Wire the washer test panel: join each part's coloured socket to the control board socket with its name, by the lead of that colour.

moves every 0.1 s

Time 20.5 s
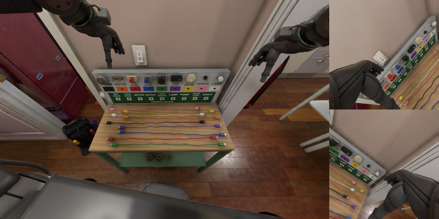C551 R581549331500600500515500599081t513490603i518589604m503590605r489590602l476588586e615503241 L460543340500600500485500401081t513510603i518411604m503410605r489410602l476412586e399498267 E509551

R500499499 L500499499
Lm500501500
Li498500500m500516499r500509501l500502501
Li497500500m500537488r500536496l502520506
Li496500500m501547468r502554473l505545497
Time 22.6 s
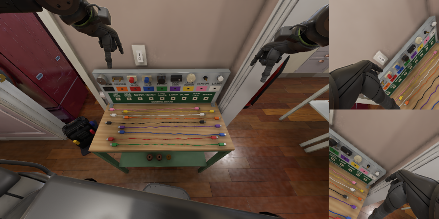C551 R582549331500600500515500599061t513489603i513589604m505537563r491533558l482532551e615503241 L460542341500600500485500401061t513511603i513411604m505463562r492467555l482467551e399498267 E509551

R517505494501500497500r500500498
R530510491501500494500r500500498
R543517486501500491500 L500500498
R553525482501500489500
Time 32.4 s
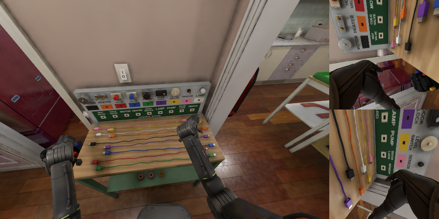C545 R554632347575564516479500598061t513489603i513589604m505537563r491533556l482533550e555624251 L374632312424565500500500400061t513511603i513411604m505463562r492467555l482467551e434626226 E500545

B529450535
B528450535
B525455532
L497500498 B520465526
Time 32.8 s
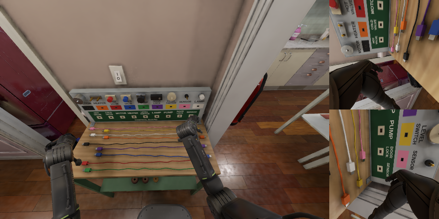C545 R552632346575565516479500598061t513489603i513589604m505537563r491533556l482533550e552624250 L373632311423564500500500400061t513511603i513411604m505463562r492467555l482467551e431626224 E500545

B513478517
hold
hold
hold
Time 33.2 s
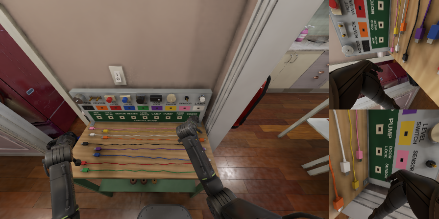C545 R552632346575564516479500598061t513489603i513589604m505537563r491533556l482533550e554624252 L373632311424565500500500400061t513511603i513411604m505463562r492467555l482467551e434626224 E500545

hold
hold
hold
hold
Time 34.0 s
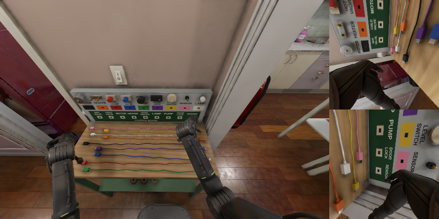C545 R551633348575564516479500598055t513493604i513585605m505537563r491533556l482533550e554624253 L373633315424565500500500400055t513507604i513415605m505463562r492467555l482467551e432626226 E500545

R485512511500503500500t500515501i500485501 L501510536t500485501i500515501
R482513513500505500500t500513500i500486500e489494517 L501512542t500487500i500514500
R481513514500506500500t500512500i500487500e492491523 L501513545t500488500i500513500
R481513515501506500500t500513500i500488500e495489526 L502513547t500487500i500512500
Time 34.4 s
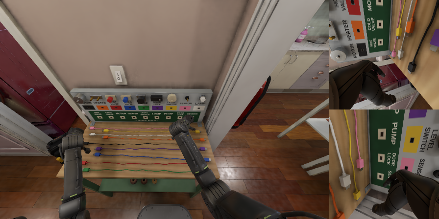C545 R545637352576564511485501599031t513509604i513567605m505537563r491533556l482533550e550622258 L373637329424565499501499400031t513491604i513433605m505463562r492467555l482467551e431625236 E500545

R480512515501506500500t500503500i500497500e493487527 L502511548t500497500i500503500
R480511516501506500500t501513498i501489498m500500499r500501498l501500499 L502510548t501487498i501511498m500500499r500499499l500500499
R479509516500506500500t500499500i500498500m500500499r500501500 L502508549t500501500i500502500m500501500r500499500
R479509516500507501500t500503500i500496500m500499500 L501507549501501500500t500497500i500504500m500501500
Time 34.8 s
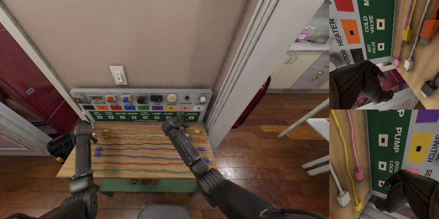C545 R538641357577564506492500600019t513517604i513560605m505537562r491534555l482533550e547618266 L373641345424564499501499400018t513483604i513440605m505464562r492466555l482467550e431622251 E500545

R479510515500506501500t499501500m500500501 L502507548t499499500m500500501
R484512512500506501500t501521495i502481495m500500499r500500498l500500499e482483521 L502510543t501479495i502519495m500499498r500500499l501500499
R489514508500505500500t499501500i499500500m500501500r500499500l500500501e489485518 L502512536t499499500i499500500m500499500r500501500l501500500
R495513504t500506499i500495499l500500501e496490514 L502514523t500494499i500505499
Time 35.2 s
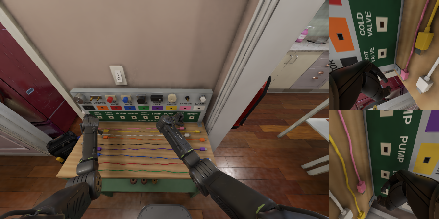C545 R533646361577564500499500600006t513525603i514552604m505537562r492534555l482533550e540612273 L373645359423564500500500400006t513475603i514448604m505463562r492466555l482467549e431616264 E500545

R499510501t499492502i498509502m500500501r500500501e499493509 L502513511t499508502i498491502r500500501l500500501
R500506499501501501500t500496501i499505501e501497504 L502509502t500504501i499495501
hold
hold
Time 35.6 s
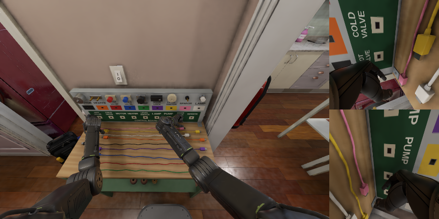C545 R532648361577564500501499600014t512520604i513558605m505537563r492534556l482533550e540611275 L374648361424564500500500400015t512480604i513442605m505463562r492466556l482467550e431615267 E500545

hold
hold
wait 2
R501506498 L501506499
R500514498499499500500e503496506 L502513500500500501500
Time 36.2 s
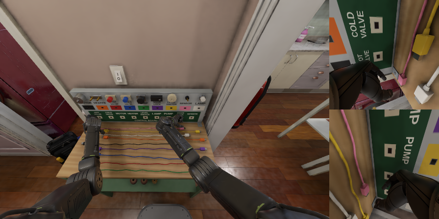C545 R532649361577564500501499600015t512520604i513558605m505537563r492534556l482533550e540611275 L374649361424565500500500400015t512480604i512442605m505463562r492466556l482467550e431615267 E500545

R499522498e503494509 L503522500
R500526498e503492510 L503525500
R500524498e500493509 L502523499
R501518498e499494507 L501517499
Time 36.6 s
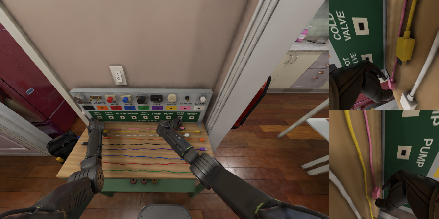C545 R532657361577564500500500600015t512520604i513558605m505537563r492534556l482533550e541609277 L374657361423564500500500400015t512480604i512442605m505463562r492466556l482467550e432614268 E500545

R501510499 L501509499
hold
hold
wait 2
Rt500505500i500495500 Lt500495500i500505500
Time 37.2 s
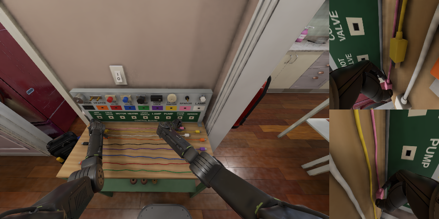C545 R532659361577564500500500600015t512520604i513558605m505537563r492534556l482533550e541608278 L374659361423564500500500400015t512480604i512442605m505463562r492466556l482467550e432614269 E500545

Rt500510500i501490500 Lt500490500i501510500
Rt501505499i501496499m500500499r500500499l500500499 Lt501495499i501504499r500500499
Rt500501500i500499500m499500500r500500499l500500499 Lt500499500i500501500r500500499
Rt500502499i500496499 Lt500498499i500504499
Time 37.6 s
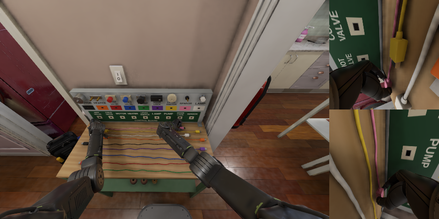C545 R532659361577564500500500600008t513525604i513554605m505537562r492534555l482533550e541608278 L374659361423564500500500400008t513475604i513446605m505463562r492466555l482467550e432614269 E500545

Rt501508498i501491498m500500498r500500499l500500499 Lt501493498i501509498m500500498r500500498l500500498
Rt501513496i502487496r500500497l501500498 Lt501487496i502513496m500500497r500500497l501500498
Rm501500497
R501496498m500500497l501501498 L501493498m500500497r500500498l501499498
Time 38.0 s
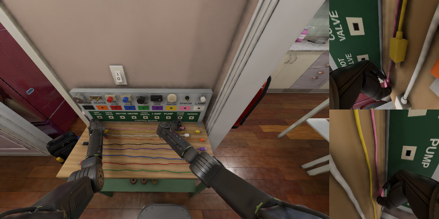C545 R532659361577564500500500600006t513526604i513552605m505537560r492534552l482533548e541608278 L374659361423564500500500400006t513474604i513448605m505463560r492466553l483467548e432614269 E500545

R500491497t501511497r500500498l501500498 L502482496500499500500r500500498e495502494
R498484495500498500500m500500497r500500498l500500498 L509469493500502500500m500500497r500500498l500500498e493507484
R497477494500493500500r500500498l500500498 L518458488500506500500t501489497r500500498l500500498
R498472491501488500500e520517483 L532455482500512500500
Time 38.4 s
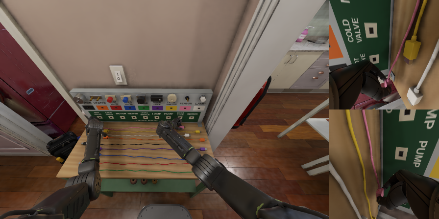C545 R531654360577564503496500600006t513526604i513552605m505537557r492534550l482533545e543610276 L377650359423564503497500400006t513474604i513448605m506463557r492466550l482467546e431616264 E500545

R500470487501483500500m500500498r500500498l500501498e525521476 L545457477500517500500m500500498r500500498l500500498
R503470483501481499500e529522472 L554462473500521500500
R506472479501479499500 L559467471500522500500
R508474475501479499500m500500498r500501499l500501499 L561472471500522500500m500500498r500499499l500499499
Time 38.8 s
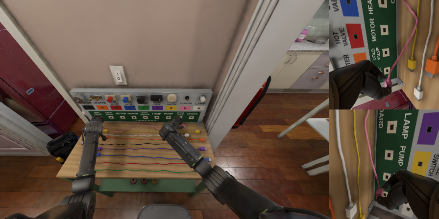C545 R531644355574564520474499597006t513526604i513552605m505537555r492533549l482534544e553617268 L394637351426564520474500403006t513474604i513448605m506463555r492466549l482467544e430622250 E500545

R510477473501478499500 L562474472500522500500
R511479471501478499500 L563476474500522500500
R513482470500478498500e539508468 L564478476500522500500
R514483470501478499500m500501499r500501499e538505466 L566481479500522500500m500499499r500499499l500499499
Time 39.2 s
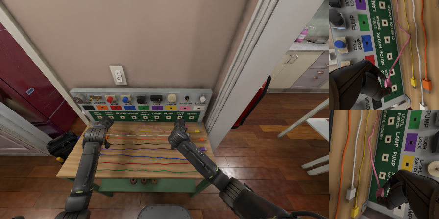C545 R534638346567563539450499587006t513526604i513552605m506537553r492534548l482535543e567621259 L415629344433564538451500413006t513474604i513448605m506463553r492465548l482466544e428624239 E500545

R516483471501479499500 L567483482500522500500
R520484475501479499500 L568485486500523500500
R524485480501479499500 L569487490500523499500
R527488490500478499500 L569489494500523499500
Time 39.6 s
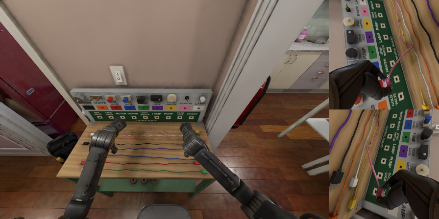C545 R540633339556562555431499572006t513526604i513552605m506538553r492535547l482535543e582620249 L438625340445564554430500428006t513474604i513448605m506462553r492465547l482465543e428624235 E500545

R528493501500478499500 L569491496500522499500
R527499512500478499500 L569492499500522500500e510501516
R524505520501479499500 L570494501500522500500e512501520
R519511524501479500500 L569495503500522500500e514500523
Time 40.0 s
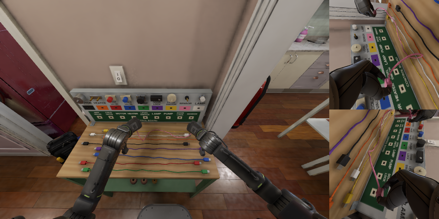C545 R548633344542561568415500552006t513526604i513552605m506538553r492535547l482535543e599611248 L461622340459564566415500447006t513474604i513448605m506462553r492465547l482465543e430625239 E500545

R514515525501479500500 L569496505500523499500e514499527
R509518525500478500500 L569497507500523499500e515497529
R505520525500478500500 L569498507500523499500e514495533
R503520525501478500500 L569497508500523500500e507490539
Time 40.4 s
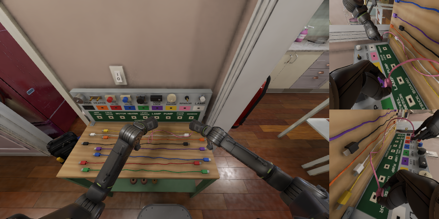C545 R550639352523560576404500529006t513526604i513552605m506538553r492535547l482535543e607601254 L485622343477564573404500471006t513474604i513448605m506462553r492465547l482465543e435624248 E500545

R502521525501478500500 L569497508500523499500e506487543
R502519524501479500500 L564497508500521499500e502483545
R502516523500482500500 L557498507500519499500e504483541
R505512520500486499500 L548498506500515499500e502482538
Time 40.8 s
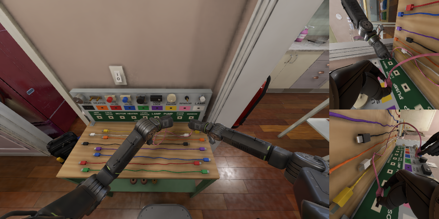C545 R549645360504560580400499506006t513526604i513552605m506538553r492535547l482535543e609587268 L506621345495564577400500493006t513474604i513448605m506462553r492465547l482465543e437620261 E500545

R508507517 L536498504500511499500e503485530
R507503511500496498500 L525499503e504489521
R503501505500498499500 L513499501e504494511
hold
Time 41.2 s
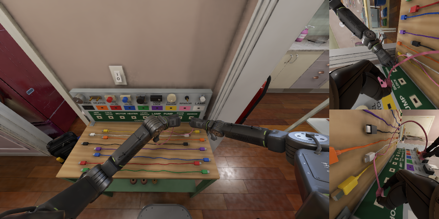C545 R551647364501559581400501501006t513526604i513552605m506538553r492535547l482535543e607575280 L515621346500564577400500500006t513474604i513448605m506462553r492465547l482465543e438616269 E500545

L501499499500501500500
R498500498
R498500498
hold
hold
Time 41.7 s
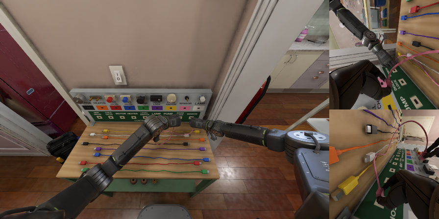C545 R551647364501559581400501500006t513526604i513552605m506538553r492535547l482535543e607575280 L515621346501564577400500501006t513474604i513448605m506462553r492465547l482465543e438615269 E500545

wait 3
R497499498 L498499499
L497499499
R497499498
hold
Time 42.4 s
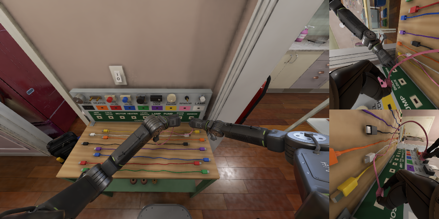C545 R550647364501559580400501500006t513526604i513552605m506538553r492535547l482535543e607575280 L515621346501564577400500501006t513474604i513448605m506462553r492465547l482465543e438615269 E500545

hold
R497498502500501500500t502511497r499501499
R496498505499501500500
R496498507
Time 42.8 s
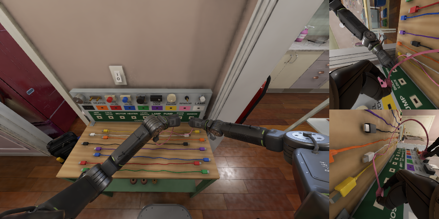C545 R550647365501560580400500501006t513526604i513552605m506538553r491536547l482535543e606575281 L515621346501564577400500501006t513474604i513448605m506462553r492465547l482465543e438615269 E500545

R498499507499501500500
R499499506
R499499505
R499499505
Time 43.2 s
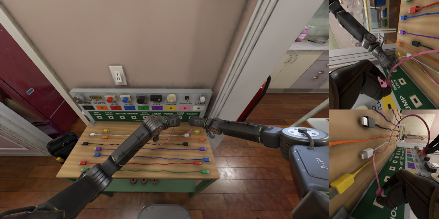C545 R550647367502560580400500502006t513526604i513552605m506538553r491536547l482535543e604574283 L515621346501564577400500501006t513474604i513448605m506462553r492465547l482465543e438615269 E500545

R499499504
R499498504
hold
hold
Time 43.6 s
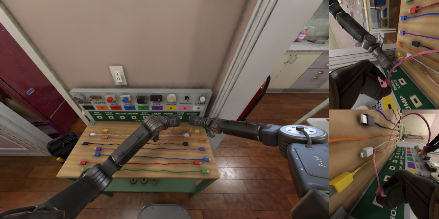C545 R550647369502560580400500502006t515526604i513552605m506538553r491536547l482535543e603573285 L515621346501564577400500501006t513474604i513448605m506462553r492465547l482465543e438615270 E500545

hold
hold
R500500503t500517494i503483494
R500499505t500521492i503479491
R500499507t500522492
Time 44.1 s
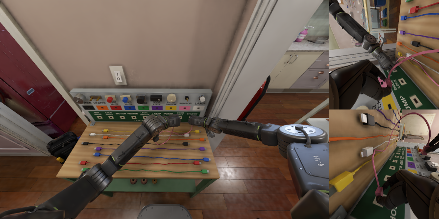C545 R550647369502561580400500502006t515526604i516551605m506538553r491536547l482535543e603573285 L515621346501564577400500501006t513474604i513448605m506462553r492465547l482465543e438615270 E500545

R499499508i501479490
Rt499522491
R499500506
hold
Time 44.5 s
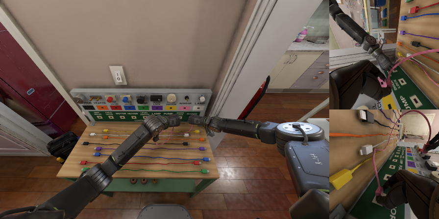C545 R550647370502561580400500502005t515526604i514551604m506538553r491536547l482535543e602572287 L515621347501564577400500501006t513474604i513448605m506462553r492465547l482465543e438615270 E500545

hold
hold
R499500502t500517494i502484494
R499500500t500506499i501494499
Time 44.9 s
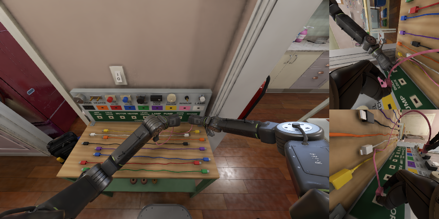C545 R550646370502561580400500502006t515526604i514551605m506538553r491536547l482535543e602572287 L515621347501564577400500501006t513474604i513448605m506462553r492465547l482465543e438615270 E500545

Rt500499500i500501500
R499501498t500499500i500501500
R499500492499500500500t500498500i500502500 L499500499
R499500485497499500500t500499500 Lt502489497r499499500
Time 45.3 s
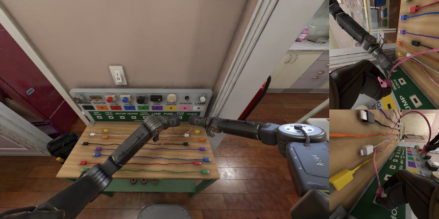C545 R550647369502561579400500502010t515523604i514553605m506538553r491536547l482535543e603572285 L515621346501564577400500501006t513474604i513448605m506462553r492464547l482465543e438615269 E500545

R499499480496499500500
R499499479496499500500
R499499485
Rt499499500i499500500m500499503r500499502l500500501
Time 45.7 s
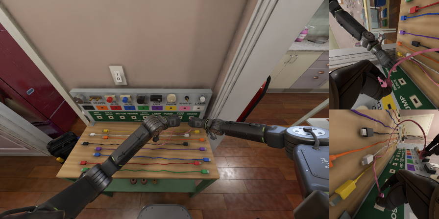C545 R550647363501564577400500501010t515524604i514554605m506538553r491536547l482535543e606572283 L515621346501564577400500501006t513474604i513448605m506462553r491464547l482465543e438615269 E500545

Ri499501500m500499506r500499503l501498503
Rt498499500i499502500m500498506r500498506l500498504
Rm500500505r500500504l500499502
Rm500500504r500500502l500500501
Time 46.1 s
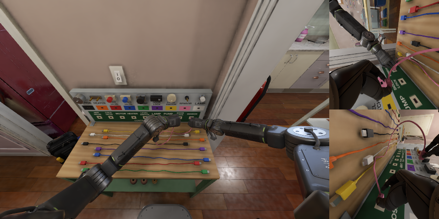C545 R550647363501564577400500501011t513523604i513556605m506536559r491534552l481533546e606572282 L515621346501564577400500501006t513474604i513448605m506462553r491464547l482465543e438615269 E500545

Rt500504500i500496500m500501504r500500504l501500504
R499499498500501501500t500504500i500496500
R500499499i500496500
Rt499503500i500496500
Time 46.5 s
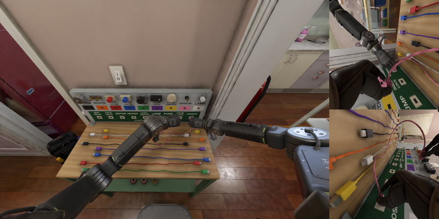C545 R550647363501564577400499502005t513526604i513552605m506537563r491534556l482533550e606572282 L515621346501564577400500501006t513474604i513448605m506462553r491464547l482465543e438615269 E500545

R499499500500500500500t499503500i500496500
R499499500i500496500
R499499501t500503500i500495500
R499499502t500503500
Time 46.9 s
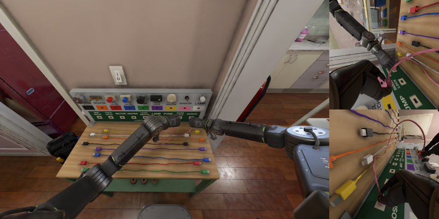C545 R550647363501564576400500501000t512530604i513547606m506537563r491534556l482533550e606571282 L515621346501564577400500501006t513474604i513448605m506462553r491464547l482465543e438615269 E500545

R499499504t500503500i500495500
R499500506t500504500i500498500
R499500508t500505498i501493497m500500499l500500499
R499501510t500510497i502488496m500500498r500500498l500500498
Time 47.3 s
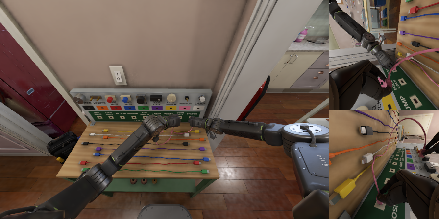C545 R550647365501565576400499501000t514530605i514544606m506537562r491534556l482533550e605571285 L515621346501564577400500501006t513474604i513448605m506462553r491464547l482465543e438616270 E500545

R499501513t500513496i502487495m500500497
R500501515t500514496i502487495r500500497l500500498
R500501516t500516495i503486494m500500497l500500498
R501502515t499519494i502485493r500500498
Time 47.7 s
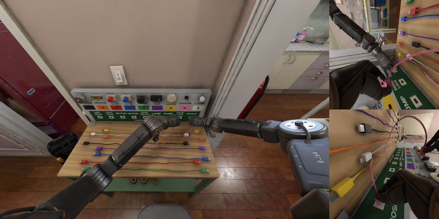C545 R550647368501565576400500501000t517529605i516542605m506537559r491534553l482533547e603570289 L515621347501564577400500501006t513474604i513448605m506462553r491464547l482465543e438616272 E500545

Rt497520493i500483492m500500498r500501498l501501498
hold
Rt498522492i503480491m500500499r500501498
Rt498523491i503479490m500500499l500500499
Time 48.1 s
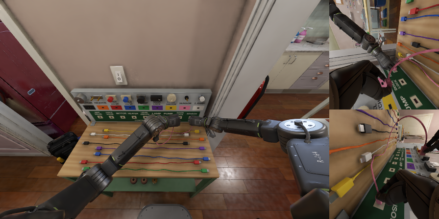C545 R550647368501565576400500501000t516531605i515544606m506537557r492535551l482534546e602569289 L515621347501564577400500501006t513474604i513448605m506462553r491464547l482465543e438616272 E500545

Rt498524491i503477489m500500498
R499504512t499525489i504476488
hold
R498504513t499526488i504474486r500500499
